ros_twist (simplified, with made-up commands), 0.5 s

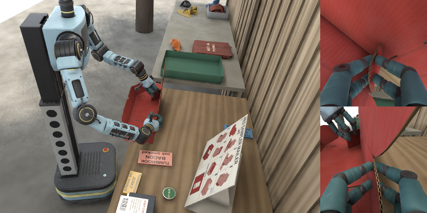R 484 -187 833, 46 85 -26, 88 -46 5, 0, tips 19 -6 128, 19 7 128, -19 5 128, -19 -8 128. L 498 47 839, 52 -9 -85, -38 86 -33, 0, tips 19 8 128, 19 -5 130, -19 -8 129, -19 4 126. Base. Camera 295 -1238 1770, 15 77 -62, 99 -14 6

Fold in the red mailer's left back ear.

right_twist: {linear: {x: 0.000, y: 0.000, z: 0.000}, angular: {x: 0.00, y: 0.00, z: 0.00}}
right_gripper: {position: 0.000}
right_thumb: {thumb_x: 0.000, thumb_y: 0.000, thumb_z: 0.000}
right_index: {index_x: 0.000, index_y: 0.000, index_z: 0.000}
right_middle: {middle_x: 0.000, middle_y: 0.000, middle_z: 0.000}
right_ring: {ring_x: 0.000, ring_y: 0.000, ring_z: 0.000}
left_twist: {linear: {x: 0.007, y: -0.015, z: 0.000}, angular: {x: -0.08, y: -0.07, z: 0.25}}
left_gripper: {position: 0.002}
left_thumb: {thumb_x: 0.000, thumb_y: 0.042, thumb_z: 0.019}
left_index: {index_x: 0.000, index_y: -0.076, index_z: 0.057}
left_middle: {middle_x: 0.000, middle_y: -0.064, middle_z: 0.039}
left_ring: {ring_x: 0.000, ring_y: 0.058, ring_z: 0.034}
cmd_vel: {linear: {x: 0.000, y: 0.000}, angular: {z: 0.000}}
